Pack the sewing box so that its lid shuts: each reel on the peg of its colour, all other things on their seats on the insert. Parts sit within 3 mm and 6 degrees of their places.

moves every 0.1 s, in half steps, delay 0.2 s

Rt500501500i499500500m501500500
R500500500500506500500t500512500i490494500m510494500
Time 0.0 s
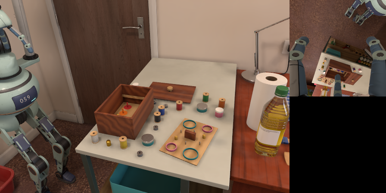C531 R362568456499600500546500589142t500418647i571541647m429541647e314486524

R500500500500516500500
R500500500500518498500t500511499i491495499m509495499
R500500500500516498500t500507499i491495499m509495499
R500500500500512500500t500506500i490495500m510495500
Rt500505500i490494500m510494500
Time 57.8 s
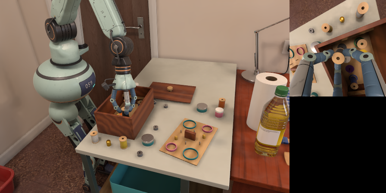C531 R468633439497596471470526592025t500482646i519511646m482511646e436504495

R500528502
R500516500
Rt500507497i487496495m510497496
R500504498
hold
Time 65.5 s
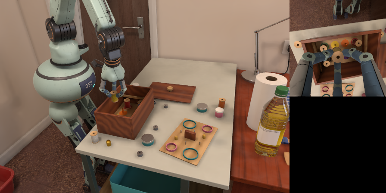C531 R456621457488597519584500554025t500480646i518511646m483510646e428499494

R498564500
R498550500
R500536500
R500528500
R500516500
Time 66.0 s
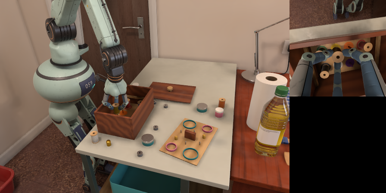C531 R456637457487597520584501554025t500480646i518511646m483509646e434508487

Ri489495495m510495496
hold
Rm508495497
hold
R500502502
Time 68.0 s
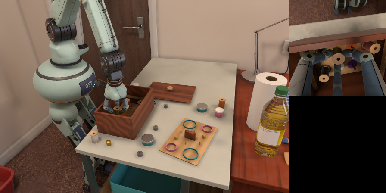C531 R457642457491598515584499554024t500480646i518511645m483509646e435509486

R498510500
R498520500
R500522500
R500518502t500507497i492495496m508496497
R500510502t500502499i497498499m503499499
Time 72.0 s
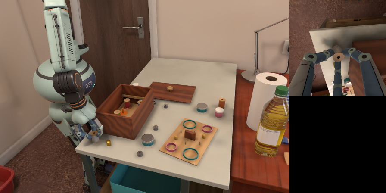C531 R436647426514598511578482560026t500480648i519511648m481511648e416516468

R500470500t500510495i487492493m513492493
R500438500t500510496m513493494
R502412500
R504402501500504500500
R516402510500512500500
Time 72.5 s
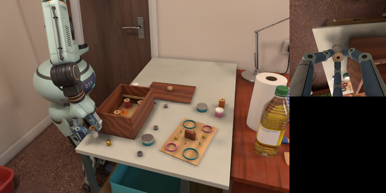C531 R436638426514598511578482560024t500481646i518510646m482510646e415511471

R529412520500522500500
R540442529500528502500
R547468532500532502500
R549488531500536500500
R547500534502536500500
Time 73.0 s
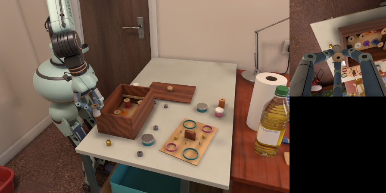C531 R442616430515599507588484545024t500481646i518510646m482510646e413498486

R547504534502536500500
R547506534500534500500
R549506533500536500500
R549506535500536502500
R547506534500536502500
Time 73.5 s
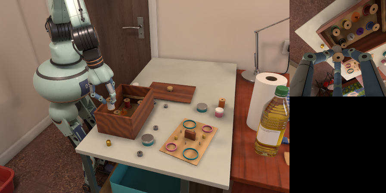C531 R454616438516599503597484517024t500481646i518510646m482510646e418495493

R549506535500536500500
R547504534500534500500
R543504530500532500500
R536504523502526500500
R525504517502518500500
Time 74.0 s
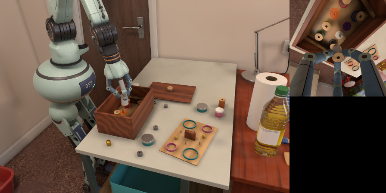C531 R468618448514599497597486481024t500481646i518510646m482510646e424494498

R511502508
hold
hold
hold
hold
R500522500
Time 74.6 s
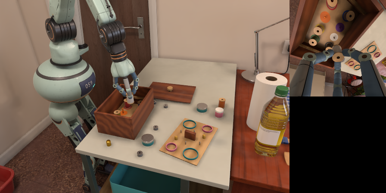C531 R473619451514599496594486470024t500481646i518510646m482510646e426495500

R498544500500502502500
R498564500
R500572500
R498566502
R498550502
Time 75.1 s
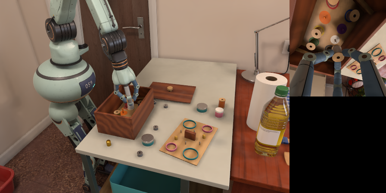C531 R472629451513599496594487469024t500481646i518510646m482510646e430499497

R498538500
R500530500
R500516500
hold
hold
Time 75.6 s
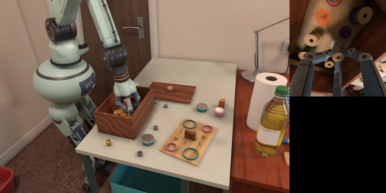C531 R472640451513599496594487469024t500481646i518510646m482510646e435506491

hold
R500510500
R500520500500500502500
R500522500
R500518500t500507497i491494496m510495496
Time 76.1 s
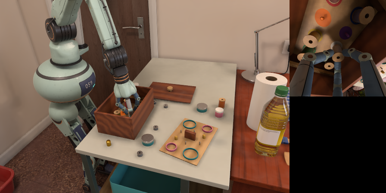C531 R472642451513599496594486470024t500481646i518510646m482510646e436507490

Rt500502499i497498499m503498499
Rt500499500i501500500m499500500
Rt500497500i502502500m497501500
R500502500t500497500i502501500m497501500
hold
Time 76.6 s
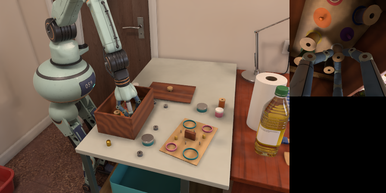C531 R472645451512599496594487470026t500480646i519511647m481511647e437509489

hold
Rt500499500
R500494500t500497500i502501500m499501500
R501468504500498500500
R500440512500496500500t500494500i505503500m496503500
R497426533502488502500t500494500i505503500m495503500
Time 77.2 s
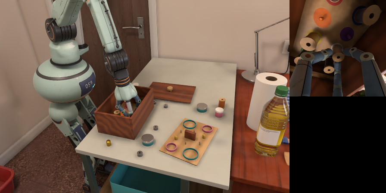C531 R472644452512599496594487470033t500476647i521512647m478512647e437509489

R495426553505480503500
R496436573505474505500
R496452587507470505500
R495468594507468505500
R495478596509466505500
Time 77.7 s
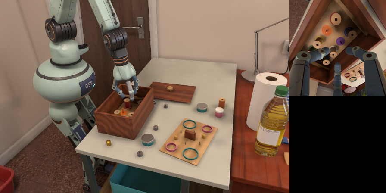C531 R471626465510599500598490486045t500469647i526515647m473515647e430496501

R495484596508466503500
R493488596508466503500
R493498594510466503500
R495508594510466501500
R496530583510470501500
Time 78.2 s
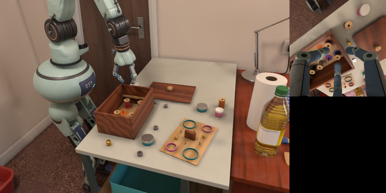C531 R469621491505599509598493516046t500469647i527515647m473515647e425489514

R496550569508476501500
R496568543504484501500
R497576521502492500500
R499564506
R498548500
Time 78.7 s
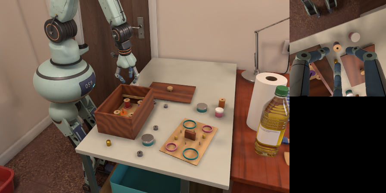C531 R468633509501599516592493537046t500469647i527515647m473515647e433492517

R500524500
hold
R500500500
hold
R502502500
R506512499
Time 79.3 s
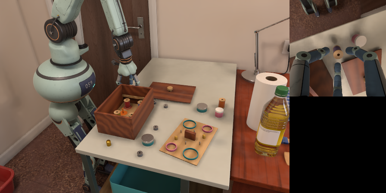C531 R468642510502599516592492538046t500469647i527515647m473515647e441499513

R510524499502500500500t500505500i495497500m505497500
R510526499
R504522499t500505500i495497500
R500514502t500505500i495497500m505497500
Rt500505500i495497500m505497500
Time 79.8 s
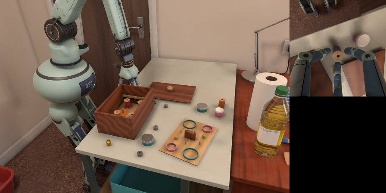C531 R470646510502598517592491538037t500473647i523513647m477513647e445502511

Rt500505500i495497500m505497500
Rt500505500i495497500m505497500
Rt500501500i497499499m503499499
Rt500505498i492496496m507496496
R502496500t500508496i488493493m512493493
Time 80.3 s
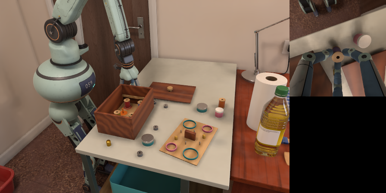C531 R470648510502598517592491538027t500479647i518510648m481511648e446504511

R502468500t500510495i487492493m513493493
R500436500i488493494
R500412500500502500500
R501400494500504500500
R504402473500512500500
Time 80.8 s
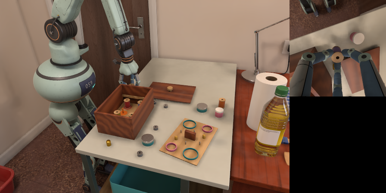C531 R470638510502598517592491538024t500479646i517510646m482510646e441498513

R507414452500520500500
R511442432500528502500
R513470419500534502500
R514492415500536500500
R515504417498536500500
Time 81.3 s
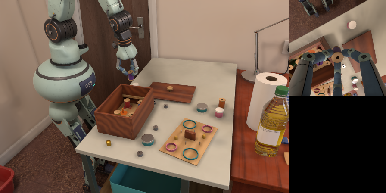C531 R472617498505599516597492521024t500479646i517510646m482510646e424487518

R514508415498538500500
R513510417498538500500
R511510420498536502500
R512508426498532502500
R510506440498526500500
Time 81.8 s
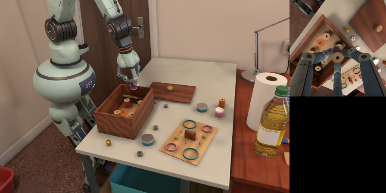C531 R475617477509599513599492489024t500479646i517510646m482510646e427492508

R506504459498518500500
R503502479498510500500
hold
hold
hold
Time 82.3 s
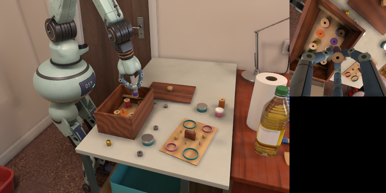C531 R477619463511599510595493469024t500479646i517510646m482510646e429496501

R500518502498504502500
R500538502499508504500
R500562502498508502500i489492494
R500574500498504500500
R498568500
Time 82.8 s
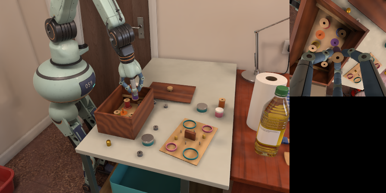C531 R477625464509599509594495465024t500479646i517510646m482510646e431498500

R500554500
R500542502
R498530502
R498516500
hold
